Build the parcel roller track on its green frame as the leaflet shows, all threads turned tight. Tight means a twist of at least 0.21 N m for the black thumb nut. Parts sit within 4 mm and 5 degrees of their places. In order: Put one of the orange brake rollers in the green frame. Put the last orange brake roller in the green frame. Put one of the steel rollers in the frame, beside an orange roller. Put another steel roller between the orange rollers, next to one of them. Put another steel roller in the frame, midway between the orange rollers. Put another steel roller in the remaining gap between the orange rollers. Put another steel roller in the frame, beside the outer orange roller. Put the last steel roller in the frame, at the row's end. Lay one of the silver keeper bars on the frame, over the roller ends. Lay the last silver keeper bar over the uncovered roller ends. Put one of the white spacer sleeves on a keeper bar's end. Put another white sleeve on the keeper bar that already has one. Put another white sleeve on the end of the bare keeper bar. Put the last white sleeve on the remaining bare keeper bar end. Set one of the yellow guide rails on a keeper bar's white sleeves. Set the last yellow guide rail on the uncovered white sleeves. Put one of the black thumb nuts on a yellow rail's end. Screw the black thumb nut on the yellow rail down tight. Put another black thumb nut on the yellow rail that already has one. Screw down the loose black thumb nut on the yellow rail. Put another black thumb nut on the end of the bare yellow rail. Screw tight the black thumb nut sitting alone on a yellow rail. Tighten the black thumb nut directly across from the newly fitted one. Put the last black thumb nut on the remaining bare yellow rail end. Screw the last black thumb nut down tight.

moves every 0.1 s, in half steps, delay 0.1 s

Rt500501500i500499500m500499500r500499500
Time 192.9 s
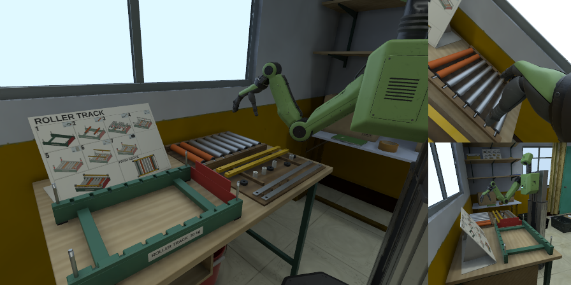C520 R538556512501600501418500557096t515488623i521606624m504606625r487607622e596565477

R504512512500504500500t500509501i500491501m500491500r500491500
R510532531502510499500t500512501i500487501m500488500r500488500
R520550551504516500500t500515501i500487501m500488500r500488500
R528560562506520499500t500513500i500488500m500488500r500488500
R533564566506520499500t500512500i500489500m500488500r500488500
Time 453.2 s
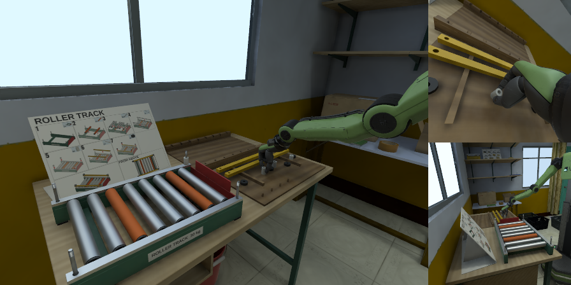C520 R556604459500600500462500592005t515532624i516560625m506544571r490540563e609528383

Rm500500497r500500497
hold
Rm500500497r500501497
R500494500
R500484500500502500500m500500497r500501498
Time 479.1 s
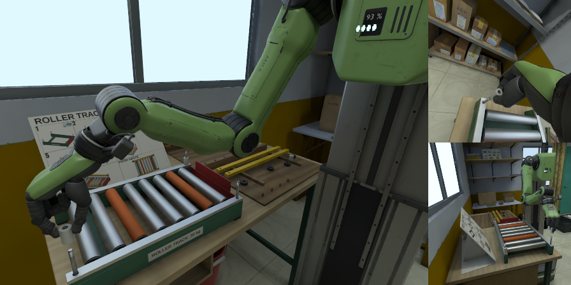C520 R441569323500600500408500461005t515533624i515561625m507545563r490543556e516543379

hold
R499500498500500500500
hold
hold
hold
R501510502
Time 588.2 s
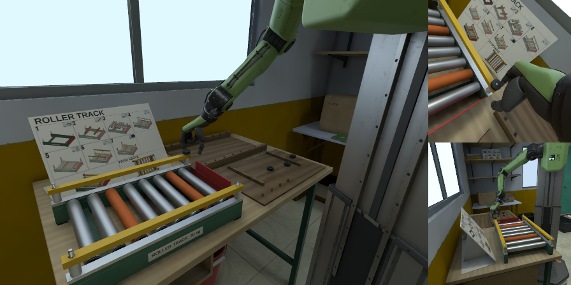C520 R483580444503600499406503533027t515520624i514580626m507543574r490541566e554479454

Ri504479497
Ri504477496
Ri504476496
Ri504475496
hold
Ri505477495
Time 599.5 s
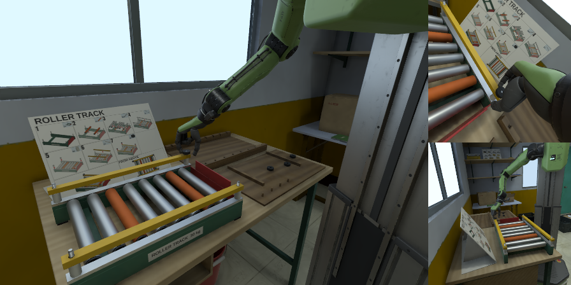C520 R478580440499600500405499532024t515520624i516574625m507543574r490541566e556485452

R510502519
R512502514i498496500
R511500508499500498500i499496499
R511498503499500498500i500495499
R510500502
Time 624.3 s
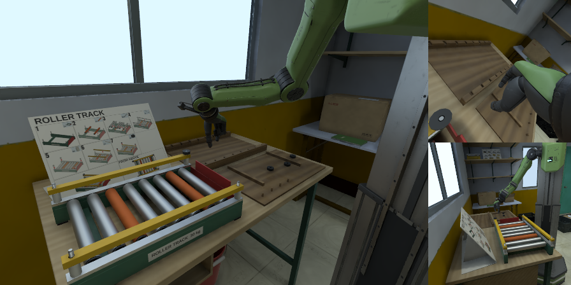C520 R507573453505599509546490588026t515518625i515575625m507544574r490540566e561515431

B438502469
B442502471
B448501474
B456501479
B467501484
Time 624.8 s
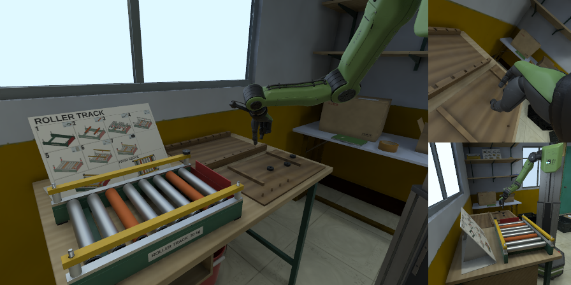C520 R551573464505599508555490583026t515518625i515575625m507544574r490540566e603515436

B481500490
hold
hold
hold
hold
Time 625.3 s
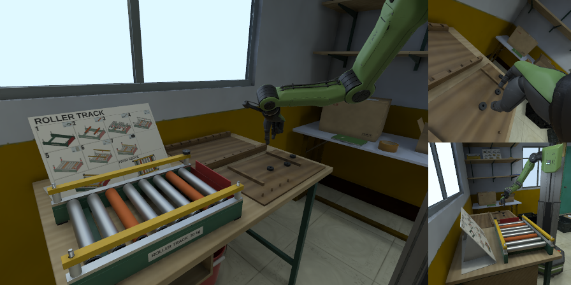C520 R560573465506599508557490581026t515518625i515575625m507544574r490540566e616515436

hold
hold
hold
hold
R497510504498490501500
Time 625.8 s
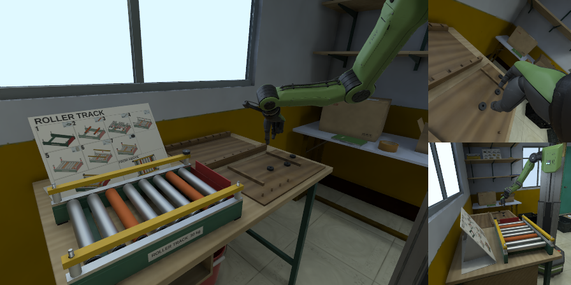C520 R560573465506599508557490581026t515518625i515575625m507544574r490540566e616515436

R498520508496480502500
R499526512494474501500
R498528513494470501500
R496530514494466501500
R497530511494464501500
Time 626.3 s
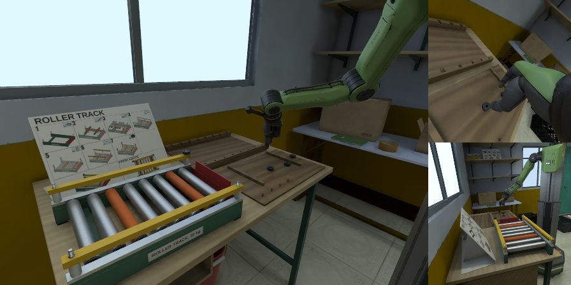C520 R560579468504600505538494592026t515518625i515575625m507544574r490540566e619514437

R498528510494464501500
R500526509496466500500
R501524506496466502500
R500522504496466502500
R502522504496466500500
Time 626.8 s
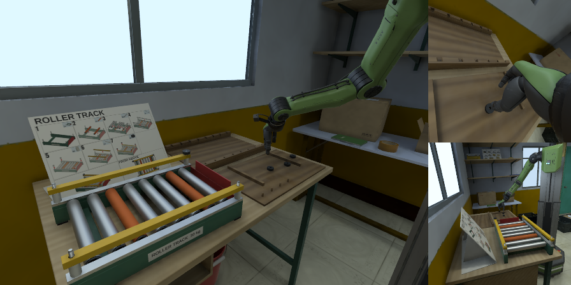C520 R559587470502600501506499600026t515518625i515575625m507544574r490540566e625512439

R502522504497464499500
R504520503498464501500
R504516500496466502500
R508516498498466501500
R508516498498464501500
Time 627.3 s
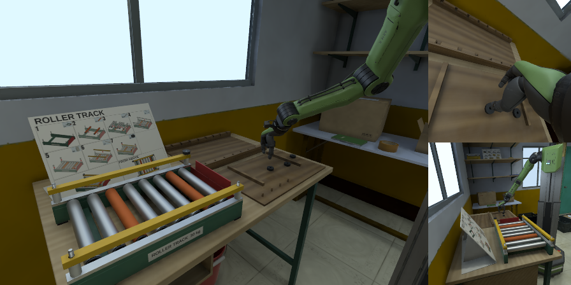C520 R560592471503600499473502596026t515518625i515575625m507544574r490540566e631509441

R507514496498464501500
R508512494499466503500
R508512494499466503500
R511510494501466502500
R511508492501466502500
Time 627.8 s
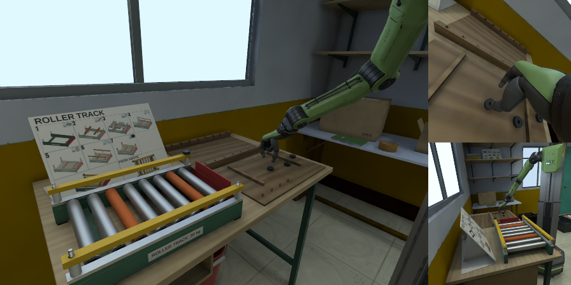C520 R562596470502600499443502582026t515518625i515575625m507544574r490540566e636506442

R513508491501466502500
R511506492501470502500
R508502494501478502500
R506502494501488502500
hold
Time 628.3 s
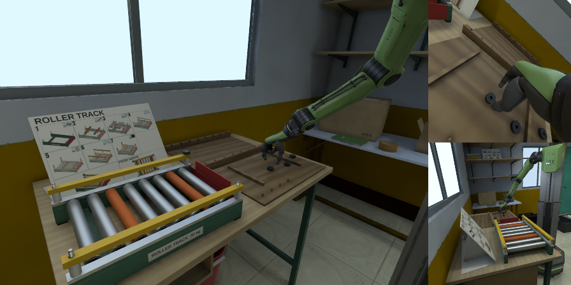C520 R565598468500600500423500564026t515518625i515575625m507544574r490540566e640502444

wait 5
R499500498
R499500498500500500500
hold
hold
R500512500
R500524500
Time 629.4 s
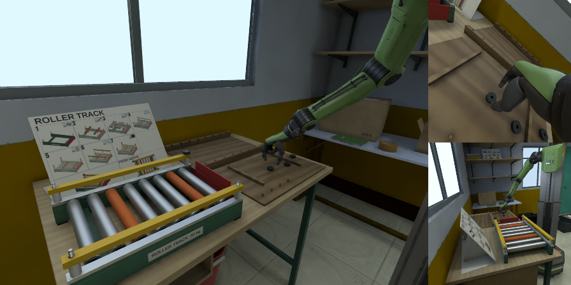C520 R565598468500600500423500564026t515518625i515575625m507544574r490540566e640502444

R500530500
R500532500
R500526500
R500518500
R498510501
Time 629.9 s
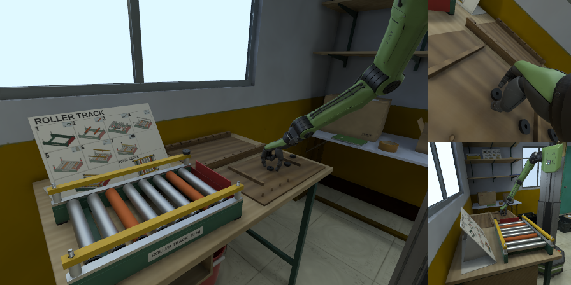C520 R565606467500600500423500564026t515518625i515575625m507544574r490540566e638508439

R500504500
hold
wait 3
Rt500507500i500496501
hold
Rt500507500i500495500
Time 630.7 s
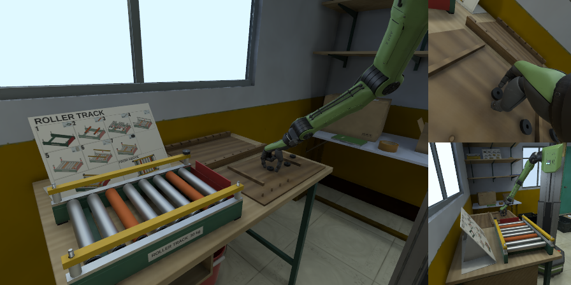C520 R565607468500600500423500564022t515521625i515573626m507544574r490540566e637509438

Rt500506500i500493500
Rt500505500i500493500
Rt500505500i500494500
Rt500503499i501495499
Rt501508497i502490497m499500499r500500499
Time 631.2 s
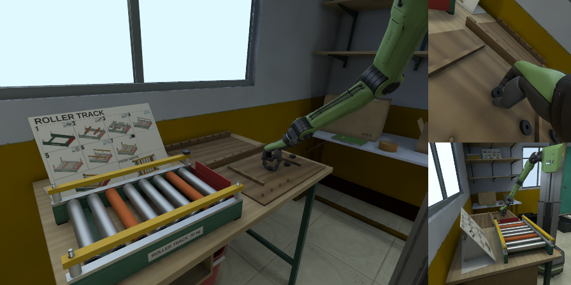C520 R565606468500600500423500564014t515527625i514568626m507544574r490540566e637509438

Rt501514496i502485496m500500497r500500497
Rt501516496i502485496
Rm500500497r500500497
Rm500500497r500500497
Rm500500497
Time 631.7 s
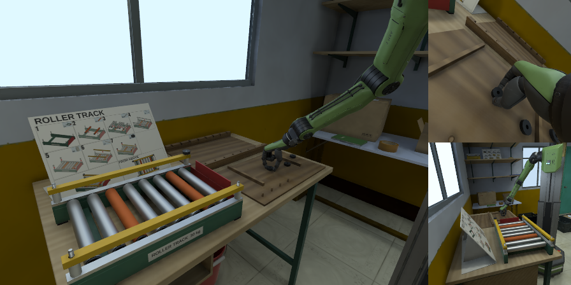C520 R565607468500600500423500564012t515529624i515567626m507544570r490540562e637509438

Rm500500497r500500497
hold
R499490498m500500497r500501497
R499472498
R487456505501508502500m500500497
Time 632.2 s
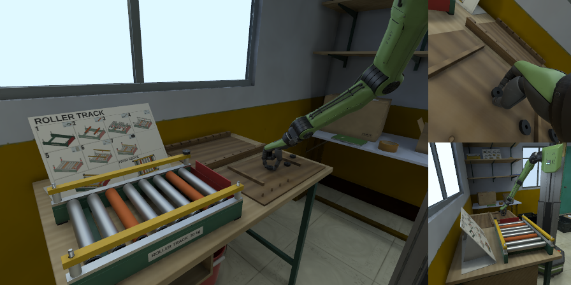C520 R565605467500600500423500564012t515529624i515567626m507544566r490541558e637509439

R466450513503520501500m500501498r500501499
R450450517504528500500
R440454518504532500500
R441454520505534502500
R444452518505536502500
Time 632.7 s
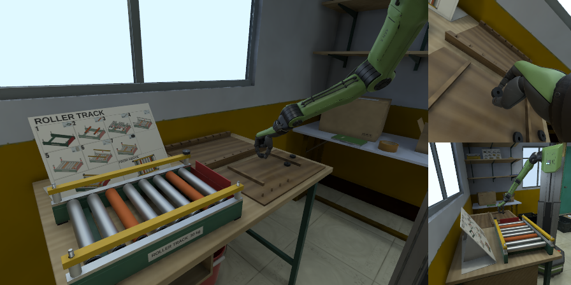C520 R554592472500600503439498579012t515529624i515567626m507545563r490542556e634506443

R450448517505534502500
R454446515504534503500
R457442514504534503500
R463442511504534503500
R470446507504530503500
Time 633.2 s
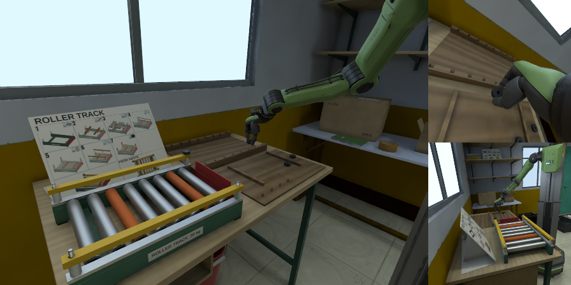C520 R541578476499600507468493594012t515529624i515567626m507545563r490542556e622509444

R478454505502526504500
R486466503501518502500
hold
hold
hold
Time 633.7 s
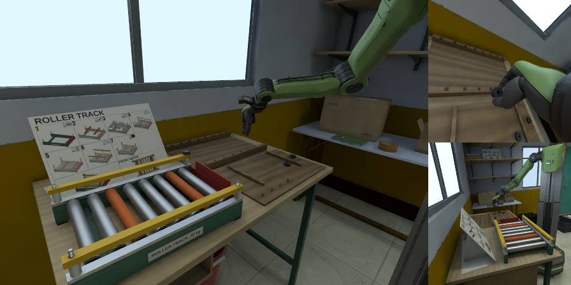C520 R536569477499600508484492598012t515529624i515567626m507545563r490542556e614509444

R500500500500500500500
B501500501
B506500506
B515500516
B526501529
R492502498 B537501541
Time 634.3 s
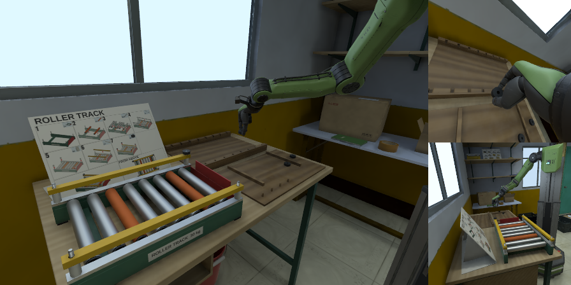C520 R530569474498600508482492598012t515529624i515567626m507545563r490542556e610509444

B546502550
B554503558
R496500497 B559504564
R498498496 B564504568
B566505569
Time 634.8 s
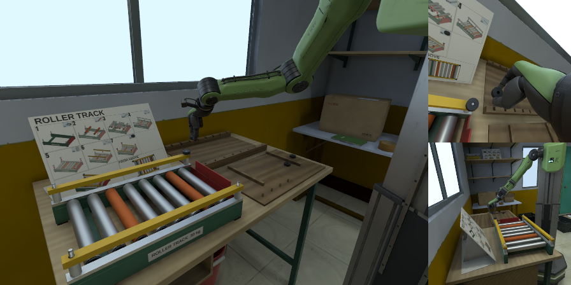C520 R476569449497600507462492592012t515529624i515567626m507545563r490542556e566509437

B567505570
B566505567
B561504562
B556504556
B549503550
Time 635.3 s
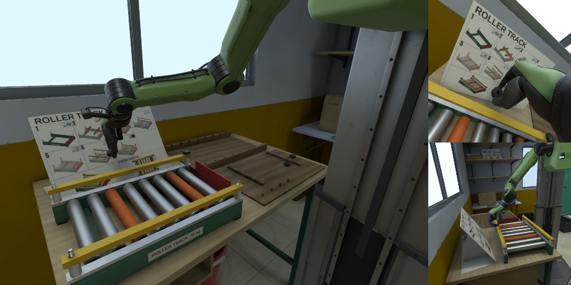C520 R419569403495600507440492580012t515529624i515567626m507545563r490542556e509509414

B541503540
R504498503 B531502530
B520501518
R507498505 B509501507
hold
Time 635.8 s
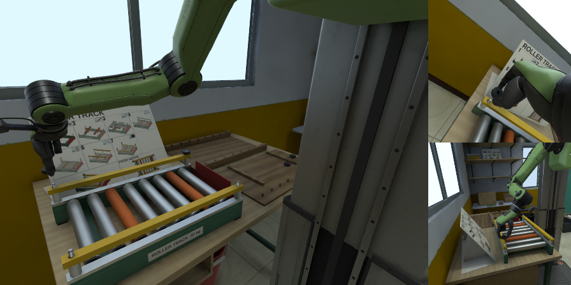C520 R396569376495600506431492572012t516529624i515567626m507545563r490542556e480509395

hold
hold
hold
R496502493 B500500500
R498502492499500498500
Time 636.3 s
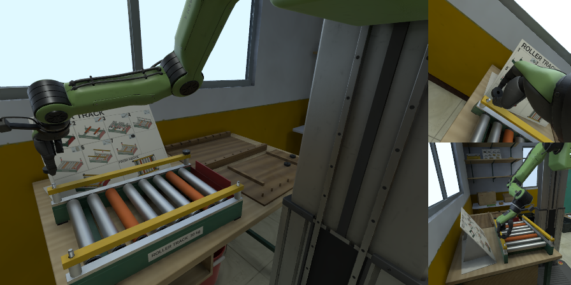C520 R397569377494600506431492572012t515529624i515567626m507545563r490542556e480509395

hold
R502502499
hold
hold
hold
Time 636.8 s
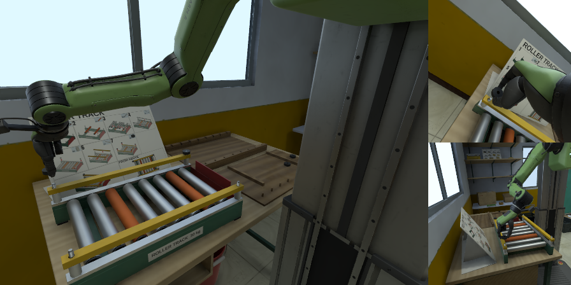C520 R397570376495600506431493572012t515529624i515567626m507545563r490542556e480510394

hold
hold
R501514502499500498500
R501528502496500497500
R501532502496500497500
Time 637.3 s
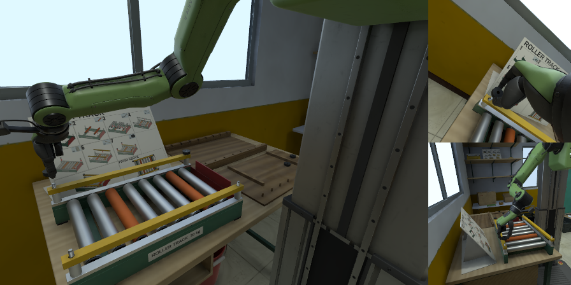C520 R397572376496600505431494572012t515529624i515567626m507545563r490542556e480510393

R501530502496500497500
R501524502
R501518502499500498500
hold
R500504500500500500500
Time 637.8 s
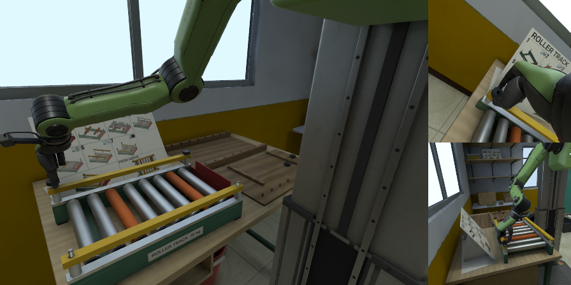C520 R397579377498600503431497572012t515529624i515567626m507545563r490542556e480512391

hold
hold
hold
R500504500500500500500
R500508500
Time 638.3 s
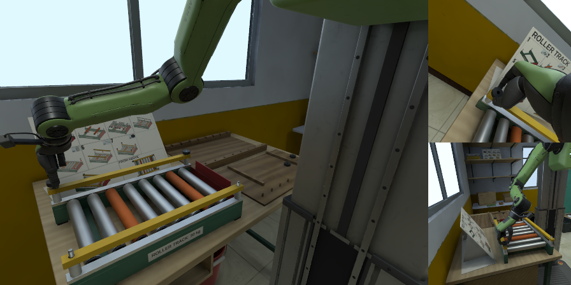C520 R397579377498600502431497572012t515529624i515567626m507545563r490542556e480513390

hold
R500504500500500500500
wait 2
R500500500
hold
R498502501
hold
Rt501512497i502487497r500501499
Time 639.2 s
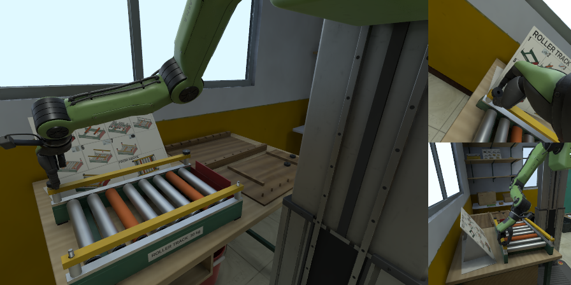C520 R397580377498600502431497572012t515529624i515567626m507545563r490542556e480513390

Rt501505499i501494499r500501500
Rt500499500i500501500r500499500
Rt500498500i500502500r500499501
Rt500497500i500503500
Rt500496500i500504500
Rt500493500i500505500m500499504r500499503
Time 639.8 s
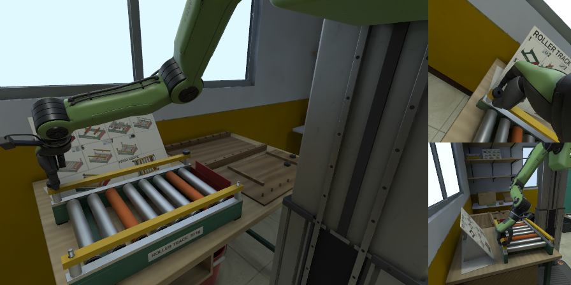C520 R397580377498600502431497572017t515526625i515570626m507545563r490542557e480513390

Rm500498507r500499505
Rt500497500m500498507r500498506
Rm500500506r500499506
hold
Rm499501503
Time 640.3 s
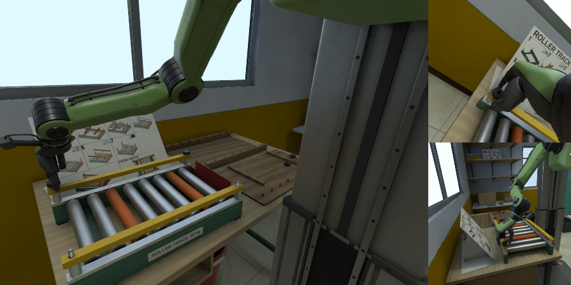C520 R397580377498600502431497572024t515520625i515574626m507543572r490540564e480513390

Rr500500501
Rm500500501
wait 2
R517498498
R531496495
R533496494
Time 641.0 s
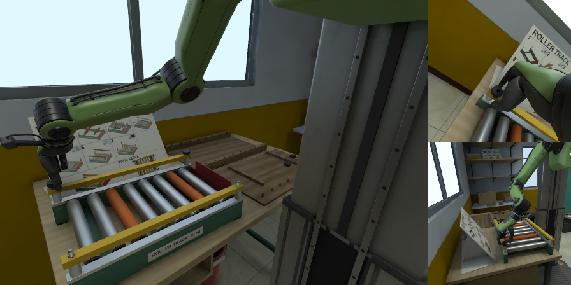C520 R399580376498600502431497572024t515520625i515575626m506543574r490540566e481513391

R527498490499500498500
R521500484i500497499
R517500480496500497500
R510500476i501495499
R504500473496500497500
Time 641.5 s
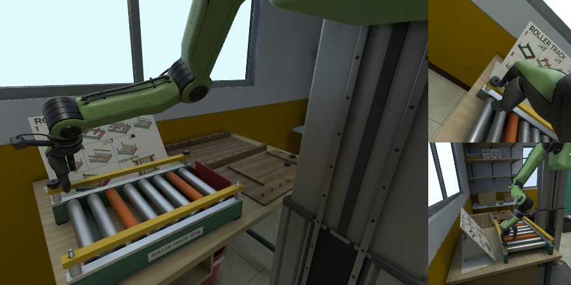C520 R406579374500600501431499572025t515520625i514577625m506543574r490540566e485513393

R495498473i502495500
R487498475497498499500i502496500
R480500479497498499500
R475502486i501501500
R475504495i501503501
